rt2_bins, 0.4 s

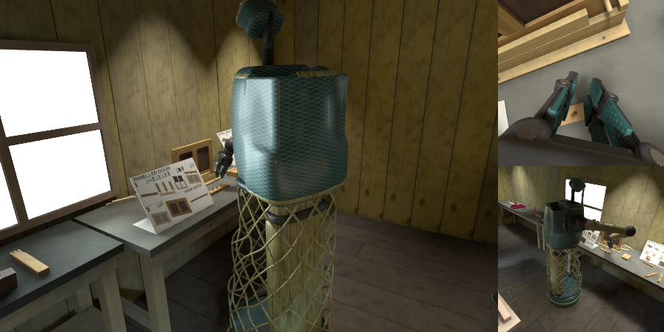R 711 -94 92, 40 21 -89, -18 -94 -30, 22. Base. Camera -1017 830 738, 79 -53 -29, -57 -82 -4

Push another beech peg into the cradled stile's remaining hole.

0 117 133 129 137 181 104 205 128 128 128
